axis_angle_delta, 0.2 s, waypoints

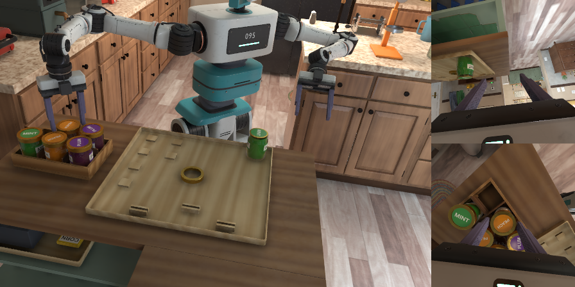R 95 -678 1007, 0 0 -100, 3 100 0, 80. L 477 36 1049, 60 -65 -47, 73 68 0, 95. Base. Camera 1176 -938 1636, -66 52 -54, 58 81 8

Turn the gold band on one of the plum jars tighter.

right position: 0.1 0.0 1.9; rotation: 0.00 0.00 -1.00 1.0; gripper: 8.5
left position: 0.0 0.0 0.0
base: 0.0 0.0 0.0
